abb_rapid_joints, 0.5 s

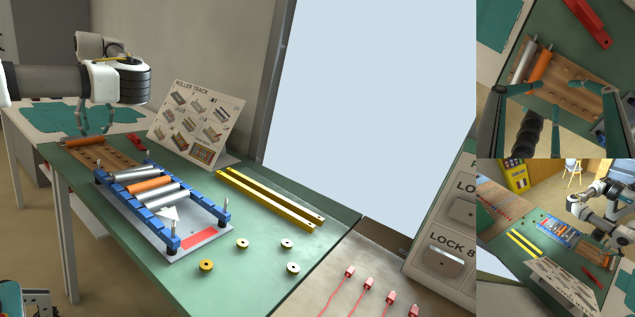R joints 97 5 -83 91 -88 97 -16, 425 146 86, -1 0 -100, 21 -98 0, 60, tips 0 -37 199, 32 18 199, -32 18 199. Torso joints 281. Base. Camera 210 -890 453, 62 68 -38, 77 -62 16
MoveAbsJ [96.9,5.3,-82.9,91.5,-88.1,97.5,-15.7], vmax, fine, tool0;
g_MoveTo 60.4;
Set_thumb [0.0,-36.8,199.5];
Set_index [31.8,18.0,199.1];
Set_middle [-31.8,18.0,199.1];
Set_torso [281.2];
Set_base [0.0,0.0,0.0];

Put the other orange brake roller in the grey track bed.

MoveAbsJ [96.4,-0.7,-83.8,87.0,-89.5,95.9,-14.8], vmax, fine, tool0;
g_MoveTo 60.7;
Set_thumb [0.0,-36.6,199.5];
Set_index [32.2,18.1,199.1];
Set_middle [-32.1,18.1,199.2];
Set_base [0.1,-0.1,0.0];
